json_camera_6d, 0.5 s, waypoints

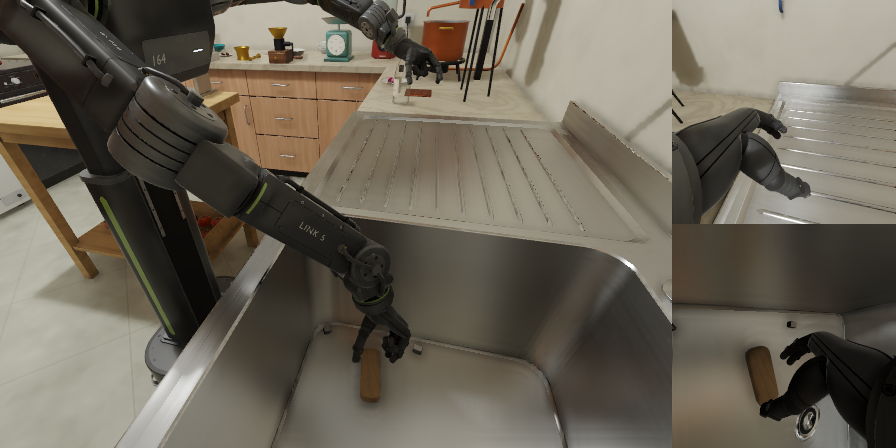R 69 232 559, -26 95 16, 87 16 48, 62, tips 12 2 105, 20 76 106, 6 76 105, -9 34 55, -19 34 49. L 232 -380 829, 18 98 -5, -96 17 -20, 71, tips 13 2 104, 20 -81 105, 6 -80 106, -8 -34 55, -18 -33 50. Camera 1203, -2 -81 -58
{"right": {"position": [0.069, 0.232, 0.559], "rotation": [-0.426, -0.264, 0.865, 0.866, 0.159, 0.475], "gripper": 0.062, "thumb": [0.012, 0.002, 0.105], "index": [0.020, 0.076, 0.106], "middle": [0.006, 0.076, 0.105], "ring": [-0.009, 0.034, 0.055], "little": [-0.019, 0.034, 0.049]}, "left": {"position": [0.232, -0.380, 0.829], "rotation": [0.190, -0.089, -0.978, -0.965, 0.167, -0.203], "gripper": 0.071, "thumb": [0.013, 0.002, 0.104], "index": [0.020, -0.081, 0.105], "middle": [0.006, -0.080, 0.106], "ring": [-0.008, -0.034, 0.055], "little": [-0.018, -0.033, 0.050]}}

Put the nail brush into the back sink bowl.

{"right": {"position": [0.057, 0.131, 0.489], "rotation": [-0.492, -0.129, 0.861, 0.868, 0.005, 0.497], "gripper": 0.062, "thumb": [0.012, 0.001, 0.105], "index": [0.019, 0.077, 0.106], "middle": [0.006, 0.076, 0.105], "ring": [-0.009, 0.034, 0.055], "little": [-0.018, 0.033, 0.049]}, "left": {"position": [0.232, -0.380, 0.829], "rotation": [0.190, -0.088, -0.978, -0.965, 0.168, -0.203], "gripper": 0.071, "thumb": [0.013, 0.002, 0.104], "index": [0.020, -0.081, 0.105], "middle": [0.006, -0.081, 0.106], "ring": [-0.008, -0.034, 0.055], "little": [-0.018, -0.033, 0.050]}}
